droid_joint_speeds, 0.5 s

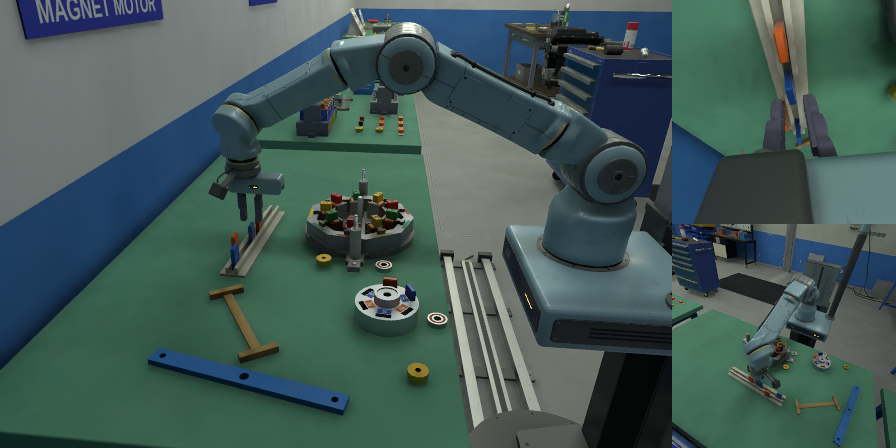R joints -5 58 -11 61 -10 73 66, 726 1 73, 0 0 -100, -100 4 0, 20. Torso joints 542. Base. Camera 450 920 498, 9 -90 -43, -99 -10 1

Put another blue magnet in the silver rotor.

[0.00, 0.03, 0.03, 0.06, 0.03, -0.12, -0.03, 0.73, 0.000, 0.000, 0.000, 0.000]
